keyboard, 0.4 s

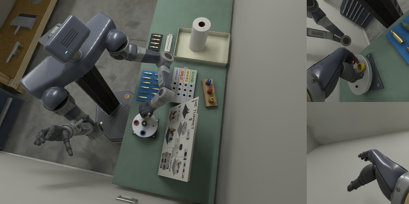R -386 714 92, 45 -50 -74, -40 -85 34, 96, tips 15 -12 123, 21 106 124, 4 106 125, -13 107 122, -28 104 102. L -116 1183 338, -5 94 -34, 100 4 -3, 18, tips 14 -24 124, 15 -69 125, 6 -44 68, -10 -41 60, -21 -40 54. Base. Camera 1271, -6 94 34, 100 6 0

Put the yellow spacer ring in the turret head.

L> d1 f7 x15
